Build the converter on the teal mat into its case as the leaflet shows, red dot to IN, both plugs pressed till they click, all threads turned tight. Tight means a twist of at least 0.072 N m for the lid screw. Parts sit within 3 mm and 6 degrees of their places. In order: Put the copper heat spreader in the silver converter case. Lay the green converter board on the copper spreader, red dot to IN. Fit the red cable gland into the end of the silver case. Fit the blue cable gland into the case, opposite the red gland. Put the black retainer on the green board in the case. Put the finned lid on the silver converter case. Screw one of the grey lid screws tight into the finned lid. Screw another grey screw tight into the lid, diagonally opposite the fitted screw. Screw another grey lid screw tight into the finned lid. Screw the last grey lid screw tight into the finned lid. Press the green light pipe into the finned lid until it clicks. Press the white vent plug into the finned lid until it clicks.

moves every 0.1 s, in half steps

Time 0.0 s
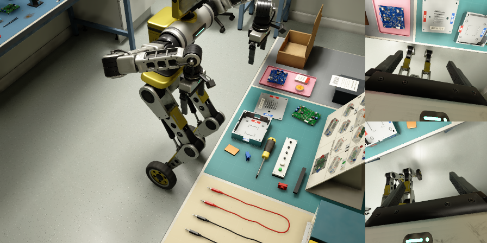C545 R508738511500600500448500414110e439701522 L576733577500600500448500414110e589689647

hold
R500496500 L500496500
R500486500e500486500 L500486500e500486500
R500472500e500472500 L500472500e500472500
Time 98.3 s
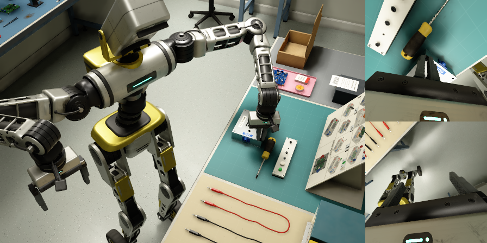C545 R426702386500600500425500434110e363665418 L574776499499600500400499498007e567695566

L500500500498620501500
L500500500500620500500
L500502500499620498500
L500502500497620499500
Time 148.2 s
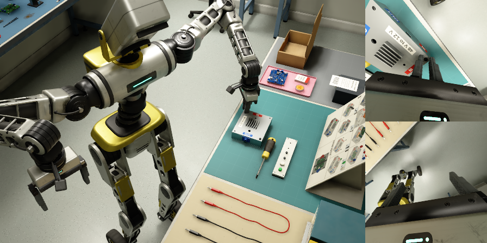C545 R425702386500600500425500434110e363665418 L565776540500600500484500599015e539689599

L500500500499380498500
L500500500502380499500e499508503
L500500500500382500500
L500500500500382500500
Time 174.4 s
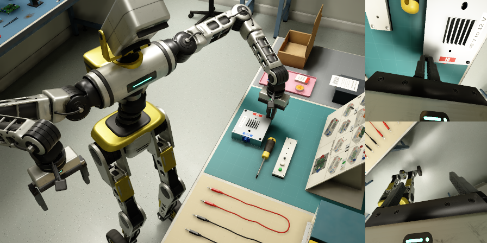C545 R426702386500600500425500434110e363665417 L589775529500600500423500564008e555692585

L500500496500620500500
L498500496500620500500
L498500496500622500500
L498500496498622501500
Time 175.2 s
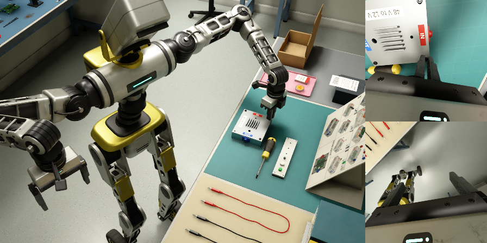C545 R426702386500600500425500434110e363665417 L589776528500600500575500566008e555692585

hold
hold
hold
L500500500501498502510
L500500500501490502507
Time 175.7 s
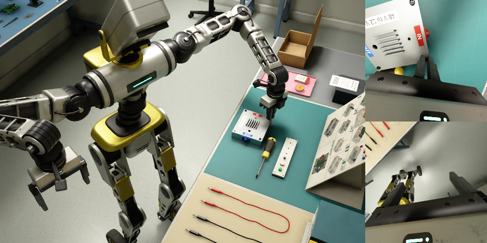C545 R426702386500600500425500434110e363665417 L589776528500600500578500563010e555692585

L500498500500448500500
L498500501500404500500
L498500501500384500500
L500500500500380500500
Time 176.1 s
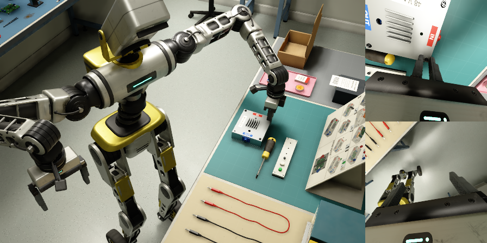C545 R425702386500600500425500434110e363665417 L588775528500600500530500595015e555692585

L502500499500380500500
L500500500500380500500
L500500500500380500500
L500500500500380500500
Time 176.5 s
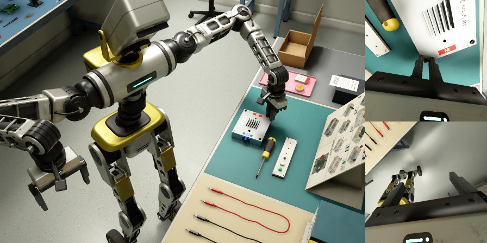C545 R426702386500600500425500434110e363665417 L589775528500600500454500589015e555692585

L500500500500378500500
L500500500500378500500
L500500500500380500500
L500500500500380500500
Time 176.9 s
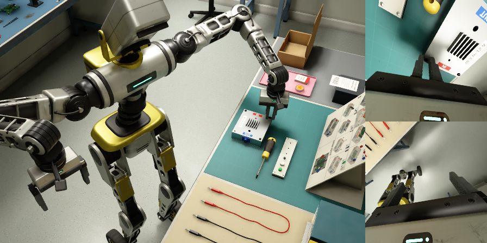C545 R425702386500600500425500434110e363665417 L589775528500600500402500519015e555692585

L500500500500380500500
L500500500500380500500
L500500500500380500500
L500500500500380500500
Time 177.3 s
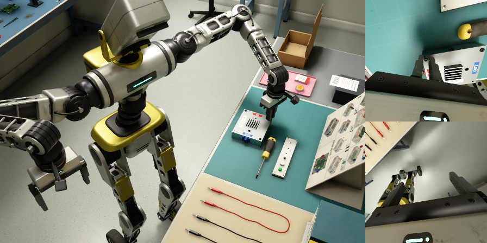C545 R425702386500600500425500434110e363665417 L589775528500600500431500427015e555692585

L500500500500380500500
L500500500500380500500
L500500500500380500500
Re500498500 L500500500498380501500e497506504
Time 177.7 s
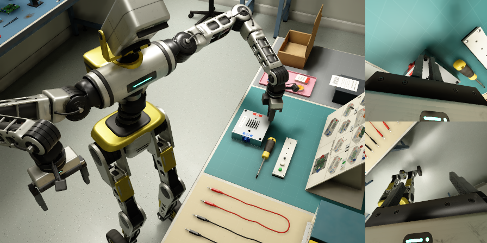C545 R425702386500600500425500434110e363665417 L589775528500600500514500401015e555692585

L500500500498378501500
L500500500500374500500
L498502501500378500500
L500500500500380500500
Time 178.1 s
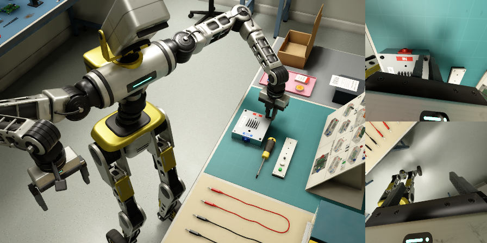C545 R426702386500600500425500434110e363665418 L589775528500600500580500440015e555692585

L500500500500380500500
L500500500500388500500
L500500500500430500500
L500500500500474500500
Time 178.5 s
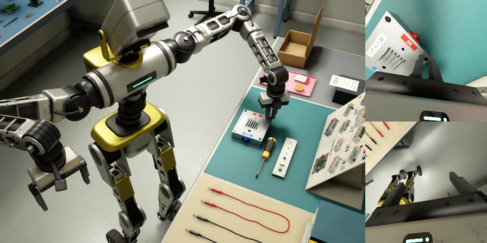C545 R426702386500600500425500434110e363665418 L589775528500600500598500518015e555692585

hold
L500500500500500500500
L500500500500500500485
L500500500500502500500
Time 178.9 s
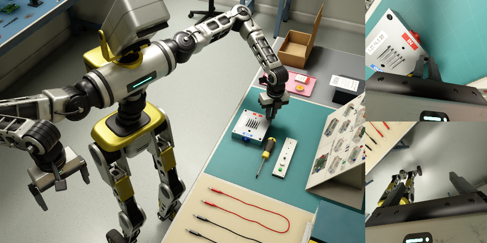C545 R426702386500600500425500434110e363665418 L589775528500600500597500523008e555692585

L500500500500510500500
L500500500500552500500
L500500500500596500500
L500500500500616500500
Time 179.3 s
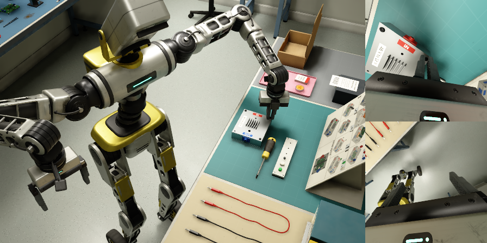C545 R425702386500600500425500434110e363665418 L589775528500600500599500486008e555692585

L500500500500618500500
L502500499500620500500
L502500499500620500500
L502500499500620500500
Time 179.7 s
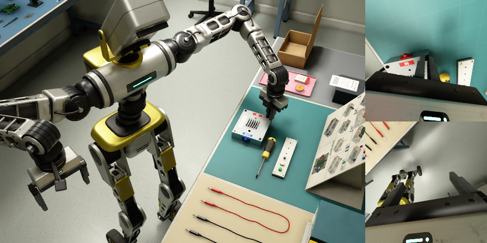C545 R425702386500600500425500434110e363665418 L588775528500600500551500414008e555692585

L502500499499620498500
L502500499499622498500
L504500498500622500500
L503500496500620500500
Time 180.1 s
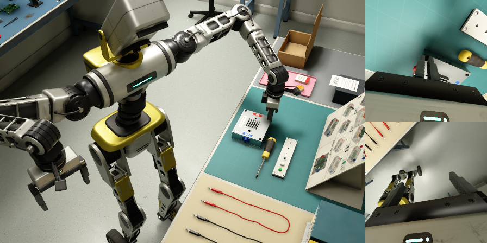C545 R425702386500600500425500434110e363665418 L588776528499600500465500406008e555692585

L503500496499620498500
L503500496499620498500
L503500496499620498500
L503500496498620501500
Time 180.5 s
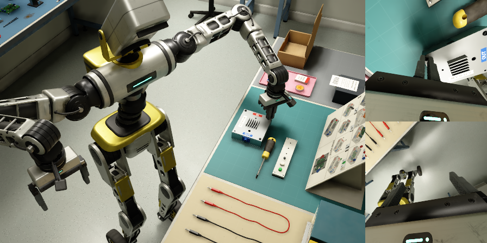C545 R425702386500600500425500434110e363665418 L588776529500600501405500469008e555692585

L500500496498622501500
L500500496499622498500
L500500496499620498500e499506503
L500500496498620501500
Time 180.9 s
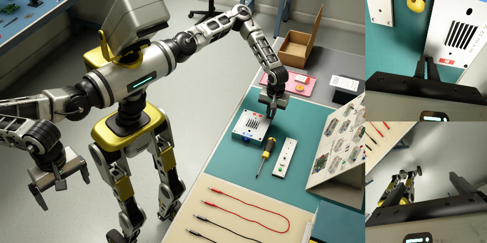C545 R426702386500600500425500434110e363665418 L589776528500600501411500545008e555692585

L500500496498620501500
L498500496498620501500
L498500496500622500500
L498500496500622500500
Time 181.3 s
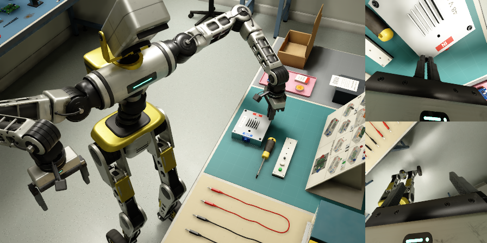C545 R426702386500600500425500434110e363665418 L589776528500600500491500600008e555692585

L498500496498620501500
L499500498498620501500
L499500498500612500500
L499500498500570500500
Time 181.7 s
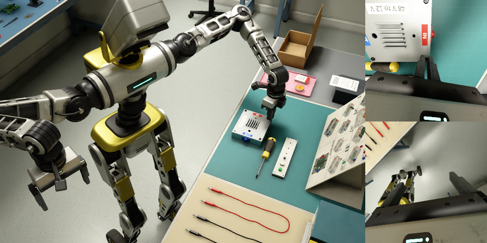C545 R425702386500600500425500434110e363665418 L589776528500600500570500571008e555692585

L499500498500526500500
hold
hold
L500500500498498501510
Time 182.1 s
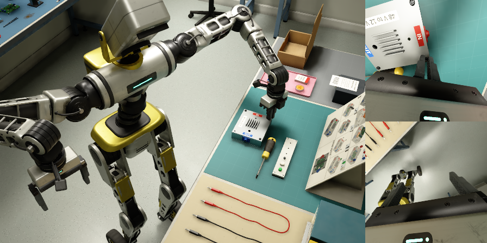C545 R426702386500600500425500434110e363665418 L589776528500600500578500563008e555692585

L500500500498490501507
L498500501500448500500
L500500500502404499500
L501500502500384500500
